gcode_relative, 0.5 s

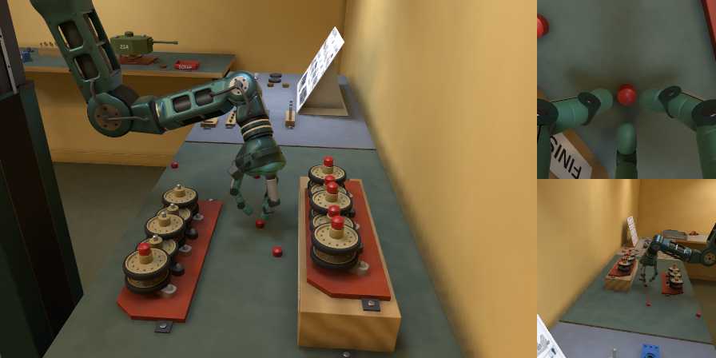R 471 -39 46, 0 -1 -100, -58 82 -1, 28, tips 0 -23 153, 19 11 152, -19 11 152. Base. Camera 545 -786 500, -7 89 -46, 100 9 2

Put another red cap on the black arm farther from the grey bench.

G91 G1 X0.1 Y0.5 Z-27.0 A0.0 B0.0 C0.0 S22.6
M100 (thumb) 0.0 4.1 -0.5
M100 (index) -3.3 -1.7 -0.1
M100 (middle) 4.6 -2.3 -0.1
